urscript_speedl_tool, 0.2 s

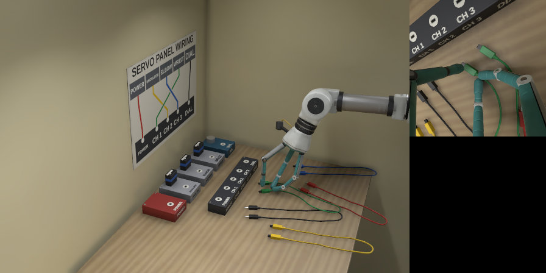R 218 808 1247, -37 93 -6, 91 38 15, 19, tips 0 -33 199, 6 4 199, -6 5 199. Base. Camera 1587, 0 46 89, 100 -1 0

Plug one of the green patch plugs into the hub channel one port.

speedl(in_tool([-0.004, -0.001, -0.002, 0.67, -0.02, 0.00]), a=5)
rq_move(227)
set_thumb([0.000, 0.000, 0.000])
set_index([0.000, 0.000, 0.000])
set_middle([0.000, 0.000, 0.000])
set_base([0.000, 0.000, 0.00])
